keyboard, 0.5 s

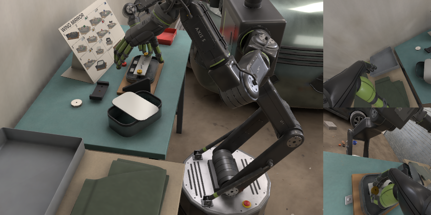R -70 892 1524, 2 100 0, 64 -1 -77, 21, tips 15 28 124, 24 64 126, 6 65 125, -10 40 66, -21 39 59. L -57 518 844, 0 100 0, 100 0 8, 96, tips 15 12 123, 21 -106 124, 4 -106 125, -13 -107 122, -28 -104 102. Base. Camera 1791, 1 63 77, 100 -1 0

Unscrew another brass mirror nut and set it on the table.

R> r1 e14 x19 thumb 1 15 -5 index -1 -5 -2 middle 0 -5 -2 ring 0 0 -3 little 1 0 -3
